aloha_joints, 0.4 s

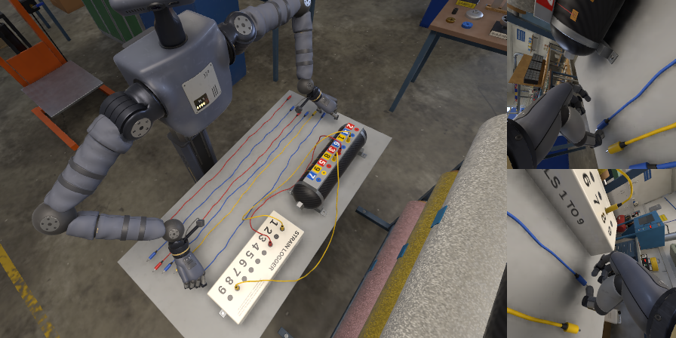R joints -13 70 -37 116 -8 -60 68, 354 -435 23, -1 -42 -91, 100 -7 2, 11, tips 17 28 107, 18 65 108, 6 44 74, -10 40 66, -22 40 59. L joints 49 85 -111 110 -14 -47 92, 337 513 25, 0 42 -91, -100 -4 -2, 44, tips 15 -6 120, 15 -87 121, 6 -44 74, -10 -41 66, -21 -39 59. Torso joints 819. Base. Camera 661 -359 978, -38 37 -85, 78 63 -8
[0.849, 1.491, -1.932, 1.928, -0.253, -0.829, 1.611, 0.46, 0.015, -0.006, 0.120, 0.015, -0.087, 0.121, 0.006, -0.044, 0.074, -0.010, -0.041, 0.066, -0.021, -0.039, 0.059, -0.229, 1.228, -0.652, 2.032, -0.146, -1.043, 1.186, 0.12, 0.017, 0.028, 0.107, 0.018, 0.065, 0.108, 0.006, 0.044, 0.074, -0.010, 0.040, 0.066, -0.022, 0.040, 0.059, 0.819, 0.000, 0.000, 0.000]

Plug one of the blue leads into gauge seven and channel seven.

[0.827, 1.450, -1.937, 1.894, -0.273, -0.841, 1.646, 0.47, 0.015, -0.006, 0.120, 0.015, -0.088, 0.121, 0.006, -0.043, 0.074, -0.010, -0.041, 0.066, -0.021, -0.039, 0.059, -0.229, 1.228, -0.652, 2.032, -0.146, -1.043, 1.185, 0.12, 0.017, 0.028, 0.107, 0.018, 0.065, 0.108, 0.006, 0.044, 0.074, -0.010, 0.040, 0.066, -0.022, 0.040, 0.059, 0.819, 0.000, 0.000, 0.000]
